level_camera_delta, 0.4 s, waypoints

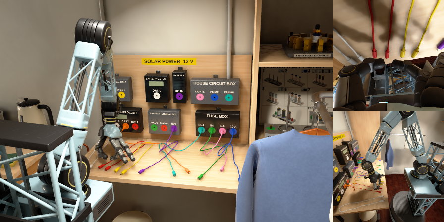R -326 782 1439, -9 95 -31, 88 -7 -47, 18, tips 0 -22 158, 30 125 156, 0 19 160, -30 125 157. Base. Camera 836, -2 35 94, 100 5 0

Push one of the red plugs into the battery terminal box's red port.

R503514505507500496499t500500500i500500500m500500500r500500500 B500500500
